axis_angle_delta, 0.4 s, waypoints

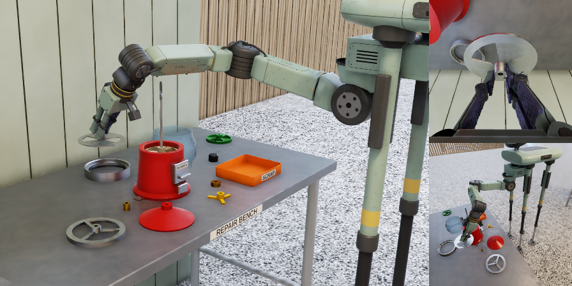R 791 387 208, 57 -1 -82, 1 100 0, 20. Base. Camera -368 1381 645, 58 -76 -30, -79 -62 2

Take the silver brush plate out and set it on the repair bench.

position: 1.6 2.8 -10.8; rotation: 0.05 -0.02 -1.00 8.1; gripper: 0.0
base: 0.0 0.0 0.0
